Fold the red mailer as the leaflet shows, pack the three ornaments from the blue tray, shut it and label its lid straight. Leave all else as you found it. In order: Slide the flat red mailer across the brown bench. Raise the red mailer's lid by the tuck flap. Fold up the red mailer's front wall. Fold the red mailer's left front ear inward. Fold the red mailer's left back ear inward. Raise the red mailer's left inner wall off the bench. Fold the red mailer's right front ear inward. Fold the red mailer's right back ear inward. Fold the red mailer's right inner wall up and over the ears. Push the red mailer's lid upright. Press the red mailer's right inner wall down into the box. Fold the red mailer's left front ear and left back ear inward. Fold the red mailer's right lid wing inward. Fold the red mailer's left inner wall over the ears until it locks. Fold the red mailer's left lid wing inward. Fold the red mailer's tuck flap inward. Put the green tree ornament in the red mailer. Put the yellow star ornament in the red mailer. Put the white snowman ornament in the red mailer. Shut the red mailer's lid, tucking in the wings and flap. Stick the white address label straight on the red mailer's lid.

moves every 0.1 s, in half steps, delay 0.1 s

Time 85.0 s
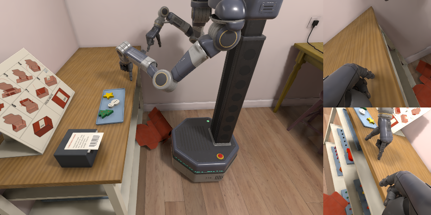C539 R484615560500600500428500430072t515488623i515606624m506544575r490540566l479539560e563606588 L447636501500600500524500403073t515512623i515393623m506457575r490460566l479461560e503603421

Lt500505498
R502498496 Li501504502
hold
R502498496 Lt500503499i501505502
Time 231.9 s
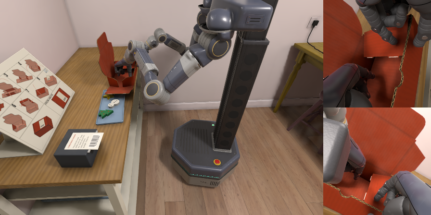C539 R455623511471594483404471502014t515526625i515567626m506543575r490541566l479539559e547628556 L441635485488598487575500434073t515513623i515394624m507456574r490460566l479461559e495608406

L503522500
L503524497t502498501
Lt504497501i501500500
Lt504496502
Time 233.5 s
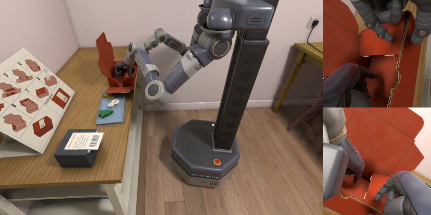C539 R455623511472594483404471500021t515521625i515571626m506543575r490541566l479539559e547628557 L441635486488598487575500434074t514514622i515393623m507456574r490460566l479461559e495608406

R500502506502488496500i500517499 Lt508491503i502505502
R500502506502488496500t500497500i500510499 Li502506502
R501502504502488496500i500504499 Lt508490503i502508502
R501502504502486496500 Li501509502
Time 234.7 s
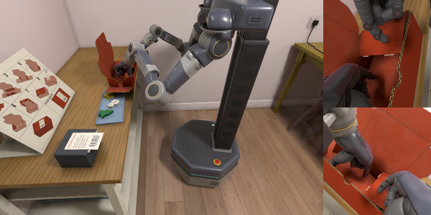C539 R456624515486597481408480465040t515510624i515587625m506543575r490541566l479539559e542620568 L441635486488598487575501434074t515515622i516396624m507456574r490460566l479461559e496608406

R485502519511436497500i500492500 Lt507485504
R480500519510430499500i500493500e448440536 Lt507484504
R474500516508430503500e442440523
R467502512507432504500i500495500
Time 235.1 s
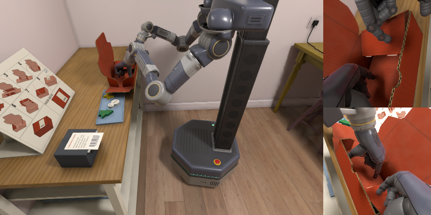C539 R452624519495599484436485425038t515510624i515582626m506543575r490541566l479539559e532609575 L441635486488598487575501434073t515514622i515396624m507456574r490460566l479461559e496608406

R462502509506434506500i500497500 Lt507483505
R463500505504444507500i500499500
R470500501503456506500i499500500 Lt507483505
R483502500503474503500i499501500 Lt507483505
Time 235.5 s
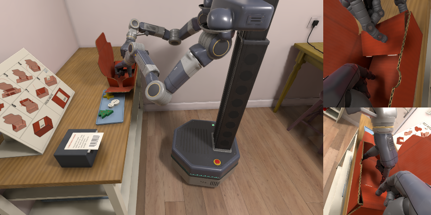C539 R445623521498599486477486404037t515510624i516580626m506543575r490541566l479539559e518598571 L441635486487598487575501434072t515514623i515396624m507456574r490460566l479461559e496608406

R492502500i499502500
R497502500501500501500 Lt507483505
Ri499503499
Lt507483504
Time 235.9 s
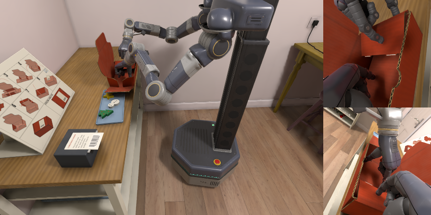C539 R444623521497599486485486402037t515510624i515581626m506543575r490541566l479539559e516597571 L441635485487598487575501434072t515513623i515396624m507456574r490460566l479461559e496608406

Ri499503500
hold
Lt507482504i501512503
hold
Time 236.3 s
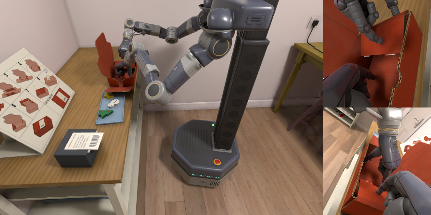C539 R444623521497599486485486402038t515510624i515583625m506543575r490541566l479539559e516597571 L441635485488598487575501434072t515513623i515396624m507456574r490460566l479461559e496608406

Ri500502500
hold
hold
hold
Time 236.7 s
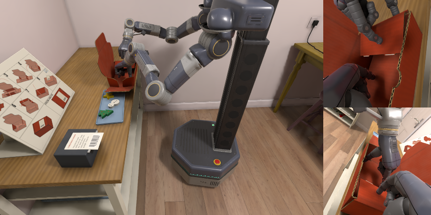C539 R444623521497599486485486402039t515510624i515584625m506543575r490541566l479539559e516597571 L441635485488598487575501434072t515513623i515396624m507456574r490460566l479461559e496608406

Lt507481504
hold
hold
hold
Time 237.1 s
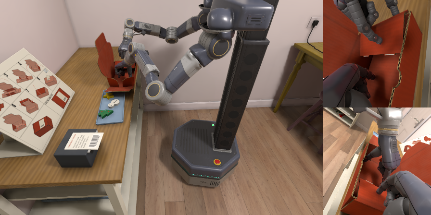C539 R444623521497599486485486402039t515510624i515584625m506543575r490541566l479539559e516597571 L441635485488598487575501434072t515513623i515396624m507456574r490460566l479461559e496608406

hold
Ri500501500
hold
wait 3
Lt506481504
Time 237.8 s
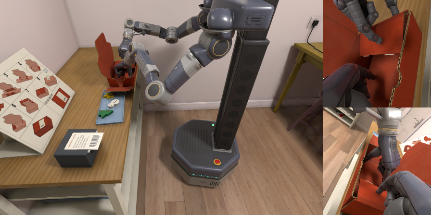C539 R444623521497599486485486402039t515510624i515584625m506543575r490541566l479539559e516597571 L441635485488598487575501434072t515513623i515396624m507456574r490460566l479461559e496608406

Lt506482504
Lt506483504
Rt500502500i500498500 Lt506484504
R500504497t500505500i500495500
R499504496501498499500i500495500 Lt506485504
R497502494t500504500i500494500
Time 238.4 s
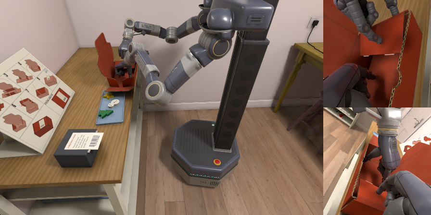C539 R444623521497599486485486402035t515513624i515582625m506543575r490541566l479539559e516597570 L441635485487598487575501434072t515513623i515396624m507456574r490460566l479461559e496609406

R496502493t500503500i500500501 Lt506486504
R496502493500500500500t500503500i500502500
R497502494500498500500t500503500
R499502493504498499500t500504500
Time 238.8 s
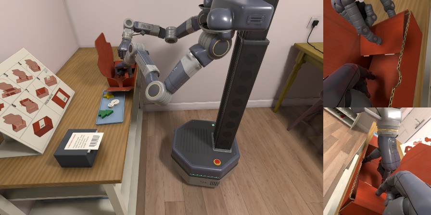C539 R443623519498599485486485402030t515517624i515580625m506543575r490541566l479539559e515597570 L441636486487598487575501434071t515513623i515397624m507456574r490460566l479461559e496609405

R499504493510498499500t500504500
R497506494513500499500t500504500
R497508497517500498500t500503500
R497508497520500498500t500503500
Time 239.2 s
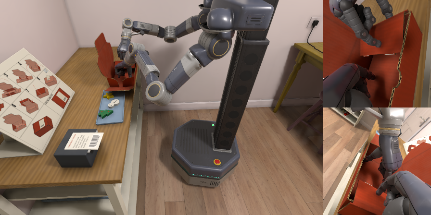C539 R443624519499600493487492401026t515521624i515581625m506543575r490541566l479539559e513594569 L441636486487598487575501434071t515513623i515397624m507456574r490460566l479461559e496609405

R499508496520500498500t500503500
R500510497520500498500t500503500 Lt506487504
R499510499518500496500t500503500e486478497
R497510497518498496500t500503500
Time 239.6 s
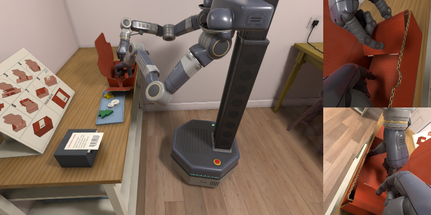C539 R442625519500600507488507401023t515524624i515581625m506543575r490541566l479539559e510590568 L441636486487598487575501434071t515513623i515397624m507456574r490460566l479461559e496609405

R497510497520498498500t500501499i500497500
R499510499518500499500t500505499i500492500m500500498r500500499l500500499
R499508499516500499500t500506499i500492500m501500497r500500498 Lt505488503
R500506500510500499500t500506499r500500497l500500498
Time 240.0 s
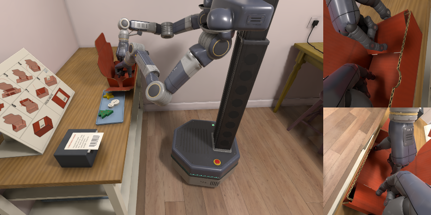C539 R442626519502598521489521403020t515526624i515577625m506543574r490541566l479539559e507587566 L441636485487598488575501434071t515513623i515397624m507456574r490460566l479461559e496609405

R501506501504500499500t500508499i500495500m500500498
Rt500509498i501493499m500500498r500500498
Rt500510498i501492499m500500498l500501499
R499504501t500510498i501490499m500500498r500500498l500501498
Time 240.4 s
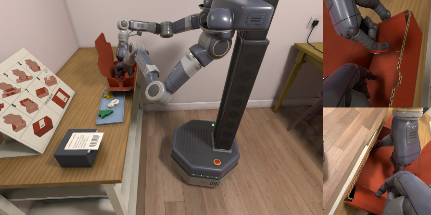C539 R442627519502597524489524403016t515528624i515576625m506544571r490541563l478539557e507587566 L441635486487598487575501434072t515513622i515397624m507456574r490460566l479461559e496609406

Rt501511497i501489498 Lt505486504
Rt500512497i501488498m500500499r500501499
R501504501t500513497i501487498m500500499
Rt500515496i501488498r500501499l501500499 Lt506486504
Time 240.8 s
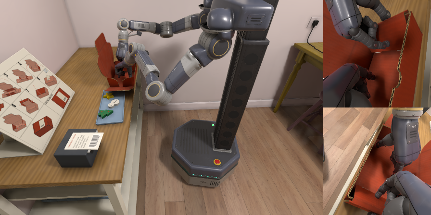C539 R442627520502597524489524404013t516530623i515572625m506544569r490541561l478540555e507587566 L441635486487598487575501434072t515513623i515397624m507456574r490460566l479461559e496609406

R500504500t501516495i502487497m500500499
R500502500t502517495i502486497m500500499
R500500500t502517495i502485497m500501498r499500499
R500498500t501518494i501485496l500501499
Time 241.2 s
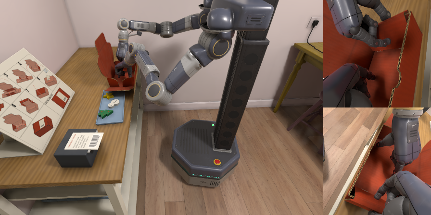C539 R442627520502597524489524404008t516533623i516569625m506544568r490542560l479540554e507587566 L441636486487598487575501434071t515513623i515397624m507456574r490460566l479461559e496609405

R500496500t502519493i502484495r500500498 Lt506486504
R499494501t501520493i502483495m500500499
R499494501t502520493i503482495l500500499
R500492500t502521492i503481494m500500499r500501499 Li502512503
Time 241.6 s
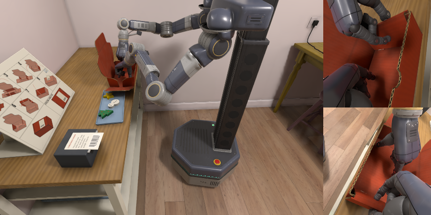C539 R442626521503597524489524404004t516537623i516567624m506544566r490542558l479541553e507586566 L441636486487598488575501434071t515513623i515397624m507456574r490460566l479461559e496609405

R500492500t502521492i503479493m500500499
Rt502522491i502478492
Rt502523490i502476491m500500499r499500499l500501499 Lt506487504
Rt502524490i503475491
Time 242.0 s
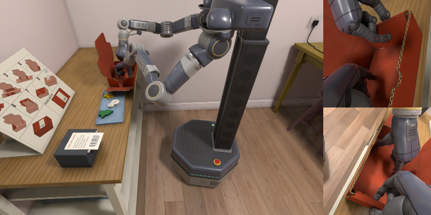C539 R442626521503597524489524403001t516539623i516565624m506544565r490543558l478541553e507586566 L441635486487598488575502434071t515513623i515397624m507456574r490460566l479461559e496609405

Rt503525489i504475490m500500499 Lt505487503
R500494497t503526488i504474489r500501499
Lt505487503
hold
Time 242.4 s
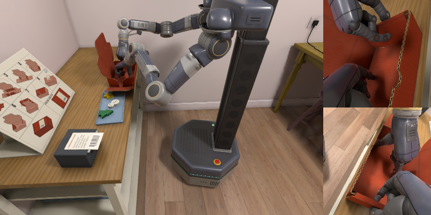C539 R442626521503597524489524403000t515539623i515564625m506544564r490543557l478542552e507586566 L441635486487598487575501434072t515513623i515397624m507456574r490460566l479461559e496609405

hold
hold
Lt505486504
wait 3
Lt505486504
hold
hold
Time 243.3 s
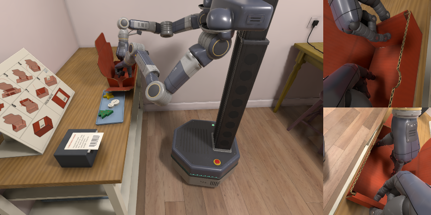C539 R442626521502597524489524403000t515539623i516564625m506544564r490543556l478542552e507586566 L441635486487598488575502434071t515512623i515397624m507456574r490460566l479461559e496609405

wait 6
Lt504487503
hold
hold
hold
hold
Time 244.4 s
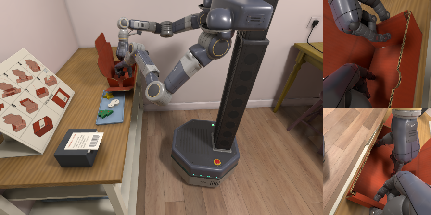C539 R442626521502597524489524403000t515539623i516564625m506544564r490543556l478542552e507586566 L441635486487598488575501434071t515513623i515397624m507456574r490460566l479461559e496609405

hold
hold
hold
hold
Lt505486504
hold
Lt505485504
hold
hold
Li503512503
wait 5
Li502512503
Rt504526488i504473488m500501499r500500499l500500499
hold
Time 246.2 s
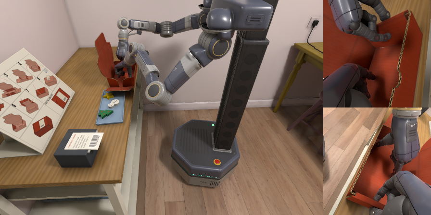C539 R442626522502597524489524403000t516539623i518564625m506545563r490543556l478542551e507586566 L441635486487598488575502434071t515513623i516397625m507456574r490460566l479461559e496609405

Lt504485504
R503496497501500499500
R504496499
R504494499497498500500t502528487i495476489
R504494502492498500500
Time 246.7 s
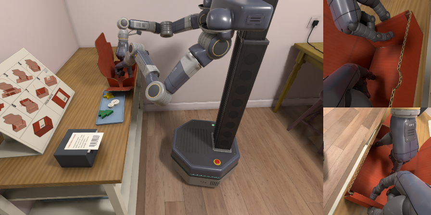C539 R441626521502597523488523403000t518538624i525561624m506545563r490543556l478542551e507587567 L441635486487598488575502434071t515512623i516397625m507456574r490460566l479461559e496609405

R501494501486498500500
R497494503483500502500t508528487i504477491 Li502512503
R497492503482500504500 Lt504487503
R497490503482500504500
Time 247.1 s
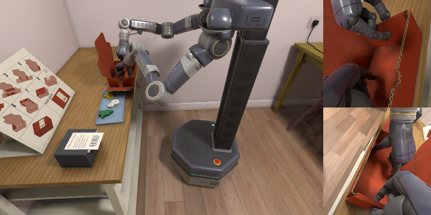C539 R442625522501599512489512401000t514539623i515563624m506545563r490543556l478542551e510590568 L441635486487598488575502434070t515512623i515397624m507456574r490460566l479461559e496609406

R499492501482500501500 Lt504488503
R499492501483500502500t508526487i505475489
R497492500486500503500
R499492499
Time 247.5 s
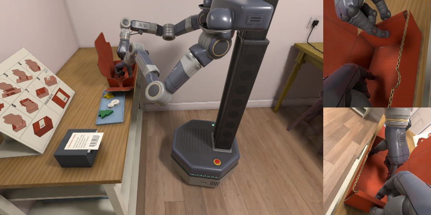C539 R442625522500600500490499400000t515540623i515563625m507545563r490543556l478542551e512592569 L441635486487598488575502434071t515512623i515397624m507456574r490460566l479461559e496609405

R499492499496502501500 Li503512503
hold
hold
R500494497
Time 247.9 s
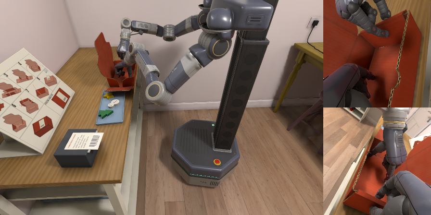C539 R442625522499600497490497401000t516540623i516563625m506545563r490543556l478542551e512593569 L441635486487598488575502434071t515512623i515397624m507456574r490460566l479461559e496609405

hold
hold
hold
hold
Rt508525488
Li503512503
Lt504488503i504512503
Lt504489503
hold
Lt504490503
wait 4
R499494496503500500500t507522489i503477490
R499494493507500499500t503510496i501489496
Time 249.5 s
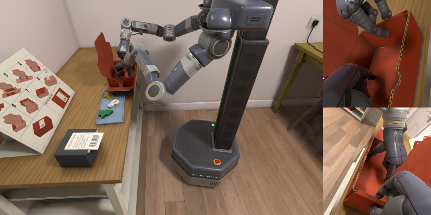C539 R442625522500600498490498401000t516540623i515563625m506545563r490543556l478542551e512593569 L441635486486598488575503434071t515512623i515397625m507456574r490460566l479461559e496609405

R500496492508500500500t501500500i501500500
R500498492510502499500t500499500i501503501 Lt503489503
R500500492511502497500t500500499i500504500
R500506492513500499500i500503500
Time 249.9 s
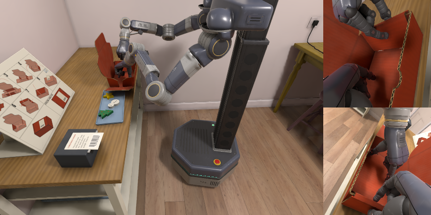C539 R442625521500600505489505401007t515533625i516565625m506545563r490543556l478542551e510591568 L441635486487598488576502434070t515512623i516398625m507456574r490460566l479461559e496609406

R499514493516500499500e490486496
R500518494518500496500 Li502511502
R500522494520500498500t501506498
R500524494520500498500 Lt504490502
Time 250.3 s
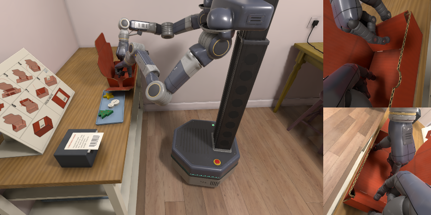C539 R441627520501598518490518402009t515532624i516567625m506545563r490543556l478542551e508588566 L441635486487598488575502434070t515512623i516399625m507456574r490460566l479461559e496609406

R500522494517500498500t501507498
R500518494511500497500t500502499i499502500m500498512r500497510l501497509
R502514496507500499500t500505499i499498500m500498510r500497509l501497508 Lt504489503
Rt501510498i500493499m500500504r500499504l501499503
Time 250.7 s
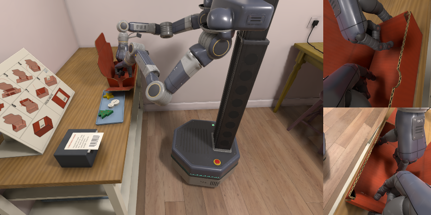C539 R441630519502596527490527404010t515530624i516568625m507543571r490540563l478539557e506587564 L441635486487598488575502434070t515512623i516399625m507456574r490460566l479461559e496609406

Rt502513497i501490498m500500497r500500497l501501497 Lt504490503i501509503
Rt502512497i501493498r500500497l501501497
Rt501509498i500497499m500500497r500500497l501501498
Rt501506498i500501500m500500497r500501497l500501498
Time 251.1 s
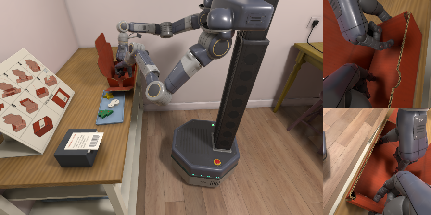C539 R441630520502596527490527404007t515532624i516564624m507543568r490540560l479540555e506587564 L441635486487598488575501434069t515512623i515400626m507456574r490460566l479461559e496609406

Rt501504499i500502501r500501498 Li502507501
Rt501504499i500502500m500501499r500501499 Lt505491502i502505501
Ri500501500m500501500r500501501 Li502504501
Rt502513497i501494499m500500501l500500501
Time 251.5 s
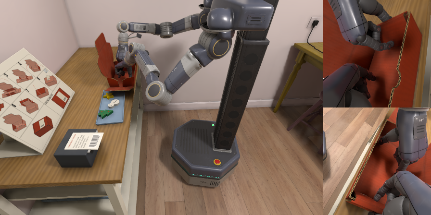C539 R441630519502596527490527404010t515530624i516566624m507544566r490541559l478541553e506587564 L441635486487598488575502434070t515512623i515399625m507456574r490460566l479461559e496609406

Rt503523492i502483495m500500501 Lt505492502i502505501
Rt504531487i504475490m500500499r500500499l500500499
Rt504530487i503479491m500501498r500501498 Lt505493502
R501504499t504531486i502479491m500501497r500501497l500501498 Li502506502
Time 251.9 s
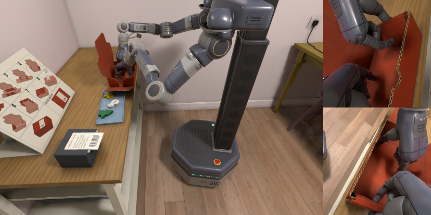C539 R441630520502596528490528404003t515534623i518559623m507545565r490542558l478541553e506587565 L441635486487598488575502434070t515512623i515399625m507456574r490460566l479461559e496609405

Ri502482493
Rt504530487i503484494l500501499 Lt505493502i502507502
Lt504494501
R501504499499500499500m500499499
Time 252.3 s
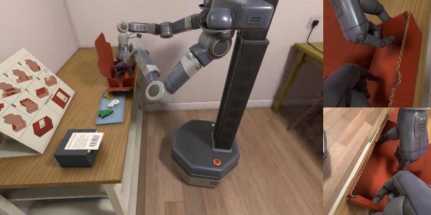C539 R441630520502596528490528405001t515535623i517556623m507546564r490543557l478542551e506587565 L441635486487598488575502434070t515512622i515399625m507456574r490460566l479461559e496609405

Lt504494501
Lt504495501i502508502
R501504499 Lt504496500
hold
R500504500t505529486
Lt504496501
Li502509502
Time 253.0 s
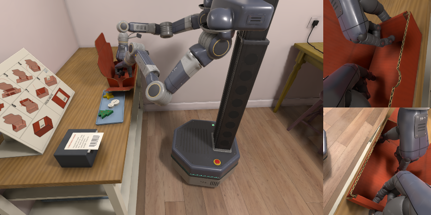C539 R441630520502596528490528405001t515536623i517556623m507547563r490543557l478542551e506587564 L441635486487598488575502434070t515513622i515399625m507456574r490460566l479461559e496609405

Rt504528487
hold
R501502501 Li502509502
R500500503494500500500t505529487
R501498504492500500500
R501496507
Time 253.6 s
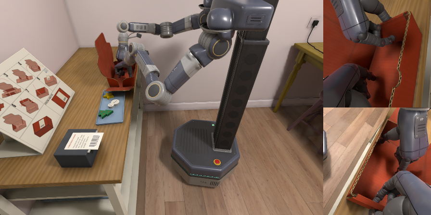C539 R441630521502597526491526404001t515536623i517557623m507547563r490543557l478542551e507587565 L441635486487598488575502434070t515513622i516399625m507456574r490460566l479461559e496609405

R501494507494502500500
R501494507492502500500 Li501509502
R500494508492502500500i503483492
R500492508494502500500t504527487
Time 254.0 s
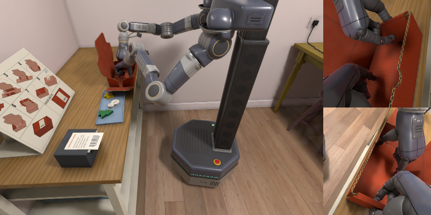C539 R441629521502597523491523403000t515537623i517558624m507547563r490543557l478542551e508588566 L441635486487598488575502434070t515513622i516399625m507456574r490460566l479461559e496609405

hold
hold
hold
hold
hold
hold
Rt505527487
hold
hold
Li500509502
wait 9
Li501509502
hold
R500498508t505523489i501486493r500501499
R500506508499502499500t505521491i501488495
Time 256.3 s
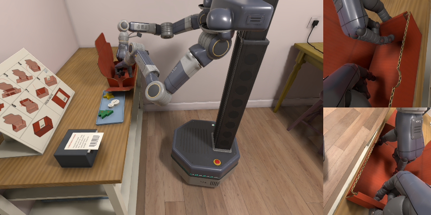C539 R441629521501598522491522403000t516537623i517557624m507547562r490543556l478542551e508588566 L441635486487598488575501434070t515513622i515399625m507456574r490460566l479461559e496609406

R501516510t504520492i501490496
R501524510501502499500t504519492i501492496
R501532513t504519492i501493497
R501536513500502497500t501517493i501491496
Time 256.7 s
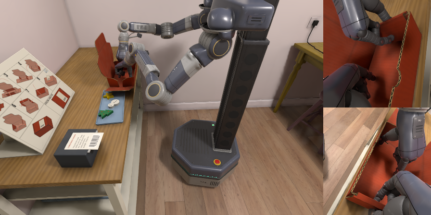C539 R441630521501597524491524403000t516536623i517557623m507546561r490544556l478542551e507588565 L441635485487598487575501434070t515512622i515399625m507456574r490460566l479461559e496608406

R501536516i501492497
R501536516 Li502510502
Rt501518494
Ri501494498
Rt501517494
hold
